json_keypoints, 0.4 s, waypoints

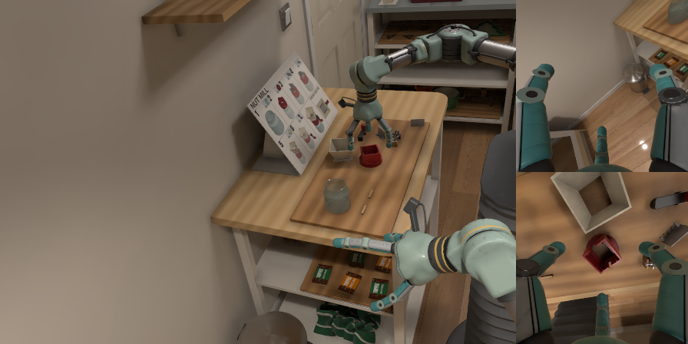R 569 -225 102, 0 0 -100, -66 -76 0, 118, tips 0 -67 147, 58 34 147, -58 33 147. L 362 433 282, 84 -13 -52, -21 -97 -9, 142, tips 0 82 147, 71 -41 147, -71 -41 147. Base. Camera 147 1037 986, 46 -67 -58, -87 -45 -18
{"right": {"points": [568.9, -225.2, 222.1, 614.5, -173.1, 102.3, 524.2, -277.1, 101.9], "thumb": [0.0, -66.7, 146.8], "index": [57.8, 33.6, 146.9], "middle": [-58.2, 33.4, 146.8]}, "left": {"points": [261.1, 448.5, 344.5, 345.2, 353.9, 274.2, 379.1, 511.6, 289.3], "thumb": [0.0, 82.0, 146.6], "index": [71.1, -41.0, 146.5], "middle": [-71.1, -41.1, 146.5]}, "base": [0.0, 0.0, 0.000]}

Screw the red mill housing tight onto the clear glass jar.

{"right": {"points": [567.9, -225.3, 190.6, 609.8, -177.5, 70.8, 526.9, -273.1, 70.4], "thumb": [0.0, -61.7, 146.9], "index": [51.9, 30.5, 146.8], "middle": [-52.2, 30.3, 146.8]}, "left": {"points": [261.1, 448.2, 344.8, 345.2, 353.7, 274.2, 379.1, 511.4, 289.6]}, "base": [0.1, -0.1, 0.000]}
